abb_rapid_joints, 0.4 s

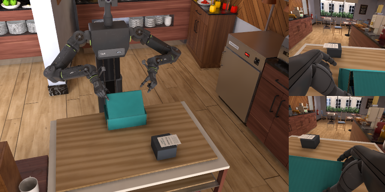R joints 36 46 -46 127 29 -66 89, 511 -97 188, 20 58 -79, 97 -25 7, 49, tips 12 -2 104, 12 81 106, 6 37 63, -8 34 55, -18 33 50. L joints 35 57 -43 127 35 -54 95, 516 139 205, 23 -68 -70, -96 -29 -3, 48, tips 12 2 105, 13 -81 105, 6 -36 62, -8 -34 55, -18 -33 50. Torso joints 861. Base. Camera 1822 -269 1073, -79 25 -56, 28 96 2
T_ROB_R: MoveAbsJ [36.3,46.3,-45.6,126.6,28.5,-66.1,88.9], vmax, fine, tool0;
T_ROB_R: g_MoveTo 48.7;
T_ROB_R: Set_thumb [12.2,-2.3,104.1];
T_ROB_R: Set_index [12.2,81.1,105.7];
T_ROB_R: Set_middle [5.9,36.9,62.7];
T_ROB_R: Set_ring [-8.0,33.5,55.3];
T_ROB_R: Set_little [-17.7,32.7,50.1];
T_ROB_L: MoveAbsJ [35.0,57.0,-43.0,126.6,35.4,-53.7,94.5], vmax, fine, tool0;
T_ROB_L: g_MoveTo 48.3;
T_ROB_L: Set_thumb [12.3,2.4,104.6];
T_ROB_L: Set_index [12.7,-80.6,105.2];
T_ROB_L: Set_middle [5.7,-36.4,62.1];
T_ROB_L: Set_ring [-8.4,-33.6,54.5];
T_ROB_L: Set_little [-18.2,-32.7,49.5];
Set_torso [860.9];
Set_base [0.0,0.0,0.0];

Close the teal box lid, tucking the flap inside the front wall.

T_ROB_R: MoveAbsJ [36.3,46.1,-45.7,126.5,28.6,-66.2,88.9], vmax, fine, tool0;
T_ROB_R: g_MoveTo 44.8;
T_ROB_R: Set_thumb [12.3,-0.3,105.1];
T_ROB_R: Set_index [11.7,77.8,106.1];
T_ROB_R: Set_middle [5.8,37.3,63.2];
T_ROB_R: Set_ring [-8.1,33.9,54.6];
T_ROB_R: Set_little [-17.5,32.7,50.2];
T_ROB_L: MoveAbsJ [41.5,48.5,-49.7,123.7,34.4,-60.8,86.3], vmax, fine, tool0;
T_ROB_L: g_MoveTo 47.9;
T_ROB_L: Set_thumb [12.2,1.4,104.6];
T_ROB_L: Set_index [12.5,-80.4,105.4];
T_ROB_L: Set_middle [5.7,-36.4,61.7];
T_ROB_L: Set_ring [-8.5,-33.8,54.5];
T_ROB_L: Set_little [-18.0,-32.7,49.8];
